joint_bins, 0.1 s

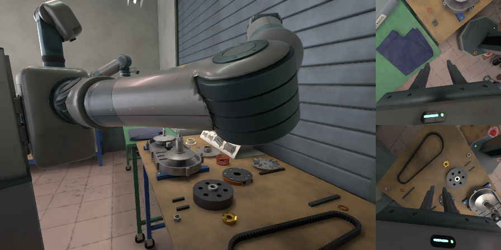R joints 127 86 -100 113 -76 113 14, 416 -530 1058, 0 1 -100, -28 96 1, 26. L joints 98 63 -68 116 107 -114 3, 487 380 1065, 0 0 -100, -80 -60 0, 56. Torso joints 624. Base. Camera -73 -775 1188, 67 71 -21, 73 -69 -1

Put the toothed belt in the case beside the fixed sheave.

127 130 129 121 124 131 141 53 128 128 128 128 128 128 128 111 128 128 128 128
